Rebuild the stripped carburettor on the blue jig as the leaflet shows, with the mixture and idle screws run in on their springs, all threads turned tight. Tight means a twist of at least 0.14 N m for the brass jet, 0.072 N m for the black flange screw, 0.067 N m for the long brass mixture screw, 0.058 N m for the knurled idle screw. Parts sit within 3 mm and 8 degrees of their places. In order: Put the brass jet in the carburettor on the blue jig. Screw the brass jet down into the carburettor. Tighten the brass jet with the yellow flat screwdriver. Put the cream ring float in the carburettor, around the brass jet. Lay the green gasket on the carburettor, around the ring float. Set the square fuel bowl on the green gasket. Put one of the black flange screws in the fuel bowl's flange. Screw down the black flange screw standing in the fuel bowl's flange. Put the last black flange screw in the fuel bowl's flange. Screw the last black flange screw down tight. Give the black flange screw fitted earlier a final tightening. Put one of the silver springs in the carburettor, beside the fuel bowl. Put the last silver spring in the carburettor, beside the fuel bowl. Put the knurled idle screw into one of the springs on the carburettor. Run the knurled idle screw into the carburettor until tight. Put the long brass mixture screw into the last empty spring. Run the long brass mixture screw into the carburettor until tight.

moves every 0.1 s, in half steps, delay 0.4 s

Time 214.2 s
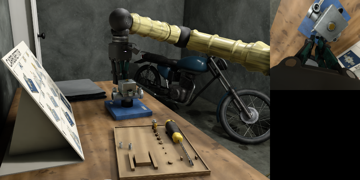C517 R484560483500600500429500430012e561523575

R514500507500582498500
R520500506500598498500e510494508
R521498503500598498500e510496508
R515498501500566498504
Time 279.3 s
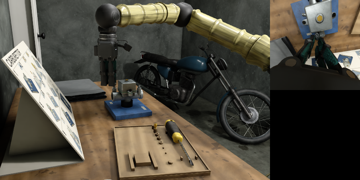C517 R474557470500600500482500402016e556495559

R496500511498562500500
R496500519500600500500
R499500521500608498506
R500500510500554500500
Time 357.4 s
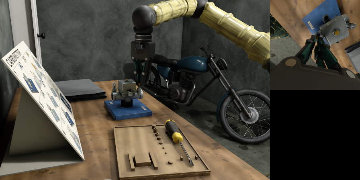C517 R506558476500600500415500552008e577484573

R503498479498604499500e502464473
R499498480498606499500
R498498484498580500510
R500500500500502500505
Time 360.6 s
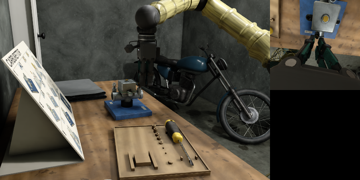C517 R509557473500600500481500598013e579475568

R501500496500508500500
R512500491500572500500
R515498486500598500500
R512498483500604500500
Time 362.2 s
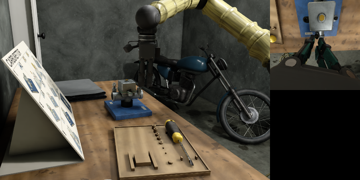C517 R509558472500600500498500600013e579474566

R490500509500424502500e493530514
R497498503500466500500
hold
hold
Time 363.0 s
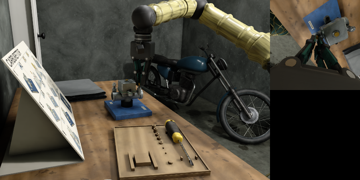C517 R506558477500600500410500543008e577486573

R510498483500600498500
R507498480500602498500
R503500479498604500500e502464473
R499500480498606500500
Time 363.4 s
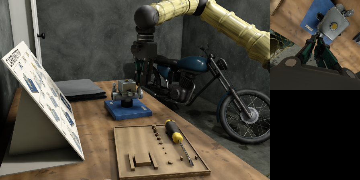C517 R508558475499600500435500576008e578481572

R498498484498586499500
R498498492500544498500
R500500502500492500510
R503500512500440502505
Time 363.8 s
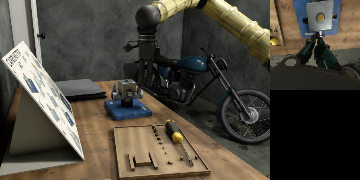C517 R509558471499600500515500599008e579473566

R502500518500408502500
R500498518500398500500
R496500517500396500500
R492500516502398501500
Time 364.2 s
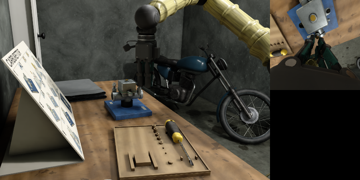C517 R509557470500600500532500595018e579469562

R492500516502400501500
R489498513500402500500e492538518
R488500509500414500500e489536515
R491502504500450500500
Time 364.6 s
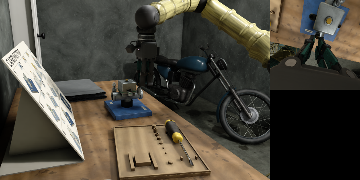C517 R509557473500600500466500594013e579478569

R498500500
hold
hold
R500500500500500500487
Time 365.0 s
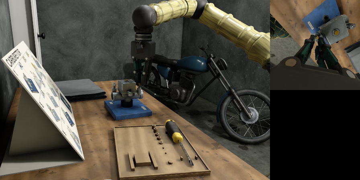C517 R506557476500600500413500549013e577485573

hold
hold
hold
R503498497500512500500
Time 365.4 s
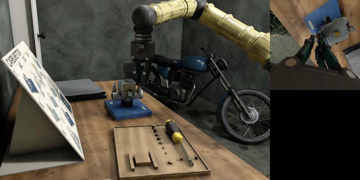C517 R506557477500600500410500543013e577486574

R508498492500550500500
R513498487500584500500
R513498485500596498500
R512498483500598498500
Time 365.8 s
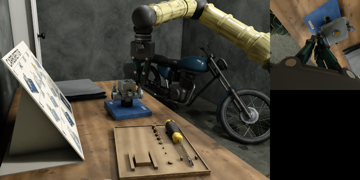C517 R506558477500600500410500543008e577486574

R510498481500602498500
R505498478498604500500
R501498477498604500500e501464471
R497498480498596499500
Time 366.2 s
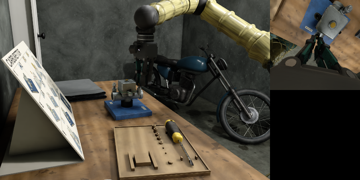C517 R508557474500600500451500587008e578480571

R497498486498562500500
R499498494500524500510
R501498498500504500505
hold
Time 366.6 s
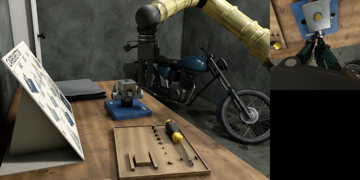C517 R509557470500600501525499597008e579472565

hold
hold
hold
R502502508500456500500
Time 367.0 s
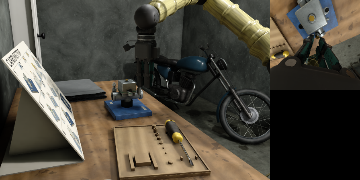C517 R509557469501600500543499590014e579468562

R502502518500412502500
R501500522500396500500
R499498521500396500500
R494500516500396500500
R491500514500400502500
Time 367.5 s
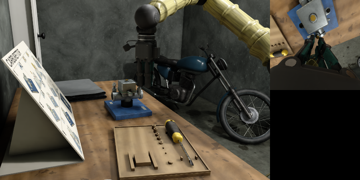C517 R509557469500600500539500592013e579470563

R489500513500402502500
R487500513502402500500
R489500507502434500500
R496500501500474500500
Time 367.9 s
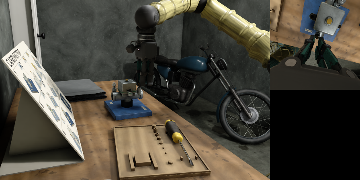C517 R508557474500600500455500589013e578479570

hold
R502498500500500500500
hold
R500500498500500500487
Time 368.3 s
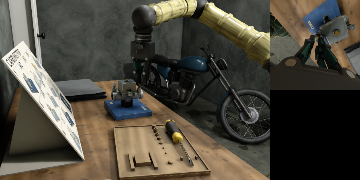C517 R506558477500600500412500547013e577485573

hold
hold
hold
R502500500500502500500e499506502
R505500497500534500500e501496498
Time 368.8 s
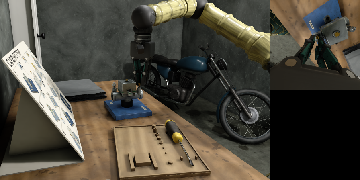C517 R506558477500600500409500542013e577485573

R512500491500574500500
R513500487500594500500
R512500483500600498500
R508498482498602499500
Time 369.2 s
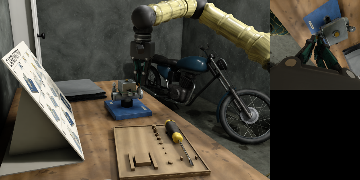C517 R506558477500600500410500543008e577486573

R506498480498604499500e503466477
R501500479500604500500e499464471
R497500480500604500500
R498500484498578500500
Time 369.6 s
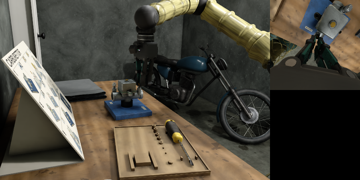C517 R508558474500600500452500588008e578479570

R500500492498536500510
R501500498498508500505
hold
hold
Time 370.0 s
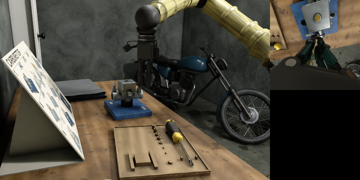C517 R509558470500600501528499596008e579471564

hold
hold
R502498508502456500500
R504498516502414500500
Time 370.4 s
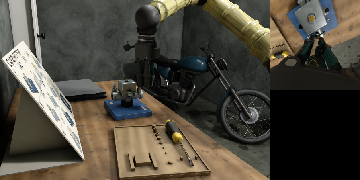C517 R509558469500600500542500591013e579469563

R501500520500398500500
R498500519500396500500
R494500516502398500500
R491500514502400500500
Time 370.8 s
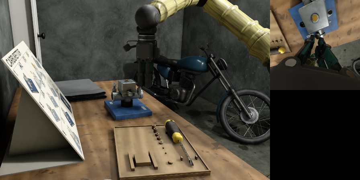C517 R509557470500600500521500598013e579471564

R489500513500400500500
R487500513500402502487
R489498507500434502500
R496500501502474500500
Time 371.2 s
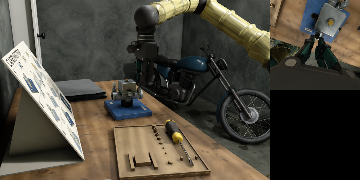C517 R508557474500600500447500585013e578479570

Re497506503
R500500500500504500500
R505500497500534500500
R512500491500574500500
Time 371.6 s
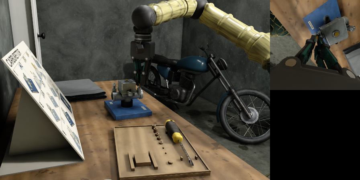C517 R506557476500600500410500543008e577485573

R513500487500596500500
R512500483500600500500
R508498482498600500500
R506498480498602499500
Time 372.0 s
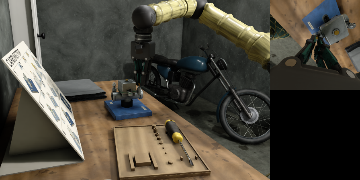C517 R506557476500600500414500550008e577485573

R501498479498604499500e501464471
R499498478500604500500e501462469
R498498484500578500500e502470475
R498498492498536500510e502486489
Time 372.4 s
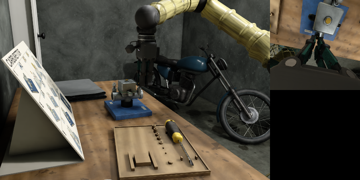C517 R509558473500600500479500598008e578477569

R501498498498508500505
R502500500
hold
R500500498500500500500
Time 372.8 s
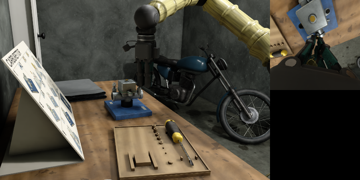C517 R508557469501600501541499591008e579470562

hold
hold
hold
hold
R500480500
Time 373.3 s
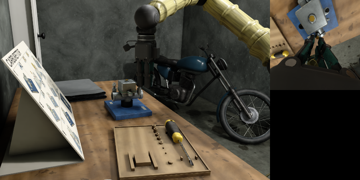C517 R508557469500600500542500591013e579469562

R502462500500498502500
R512452499504492509500
R525452500509484519500
R541450500511472530500
R554450502512464540540
R556454503511462545540
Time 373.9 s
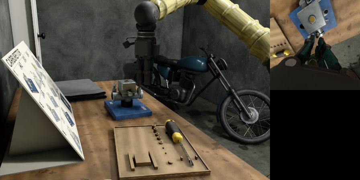C517 R508553469500600500542500591013e580468562

R555460505508462543540e565532567
R548468505505466538540e544562574
R538476505502472533540e529572569
R527484502500478525540e515568556
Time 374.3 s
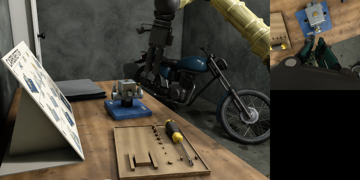C517 R516543469478597505524500597015e592463567

R520492499500486516521e509550539
R510500500500492508500e509524519
hold
R500498500
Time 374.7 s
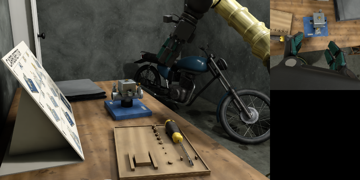C517 R527535471449586499498500600091e603473581

hold
hold
hold
hold
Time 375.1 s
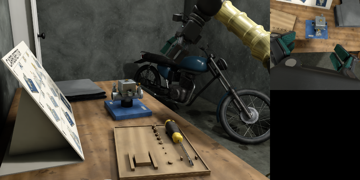C517 R530535471443582495490499600112e605480587

hold
hold
hold
hold
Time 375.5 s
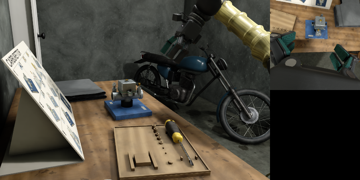C517 R530534471443582495491500600112e605480587

hold
hold
hold
hold
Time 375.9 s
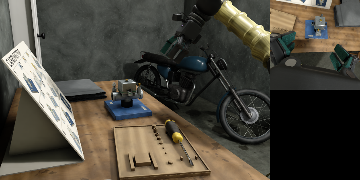C517 R530534471443582495491500600112e605480587

hold
hold
hold
hold
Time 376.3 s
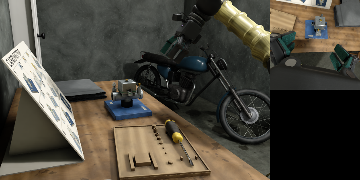C517 R530534471443582495491500600112e605480587

done
